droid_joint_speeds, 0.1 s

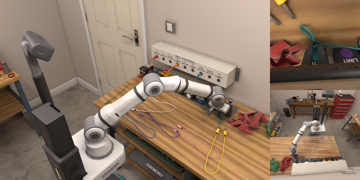R joints 36 51 66 18 46 -45, 693 -407 36, 38 -1 -93, 3 100 0, 11. Torso joints 382. Base. Camera -434 -910 1110, 54 60 -59, 69 -71 -9

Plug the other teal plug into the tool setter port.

[-0.02, 0.07, -0.13, -0.02, 0.06, 0.05, 1.00, 0.000, 0.000, 0.000, 0.00]
